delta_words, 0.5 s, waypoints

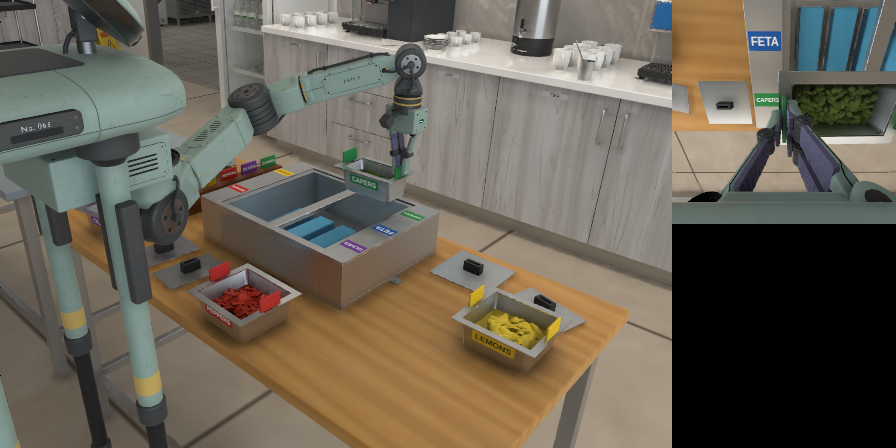R 166 510 1339, -1 100 0, -74 -1 68, 5. Base. Camera 750, 1 44 90, 100 -2 0

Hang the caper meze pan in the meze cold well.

R right 3 down 19 away 12 tipaway 1 close 5
